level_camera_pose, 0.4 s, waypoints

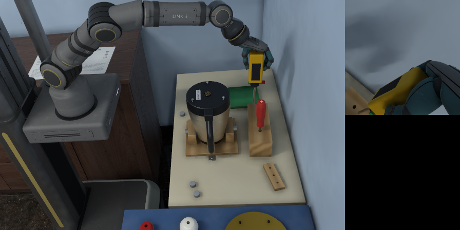R 175 671 926, 0 100 0, 99 0 -11, 36, tips 13 13 104, 18 62 105, 3 62 105. Base. Camera 952, -9 67 74, 99 13 0
R544668482500600500599500489036t500500500i500500500m500500500 B500500500

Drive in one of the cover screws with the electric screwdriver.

R528645474502600499597498477021t503534489i500477493m501484495
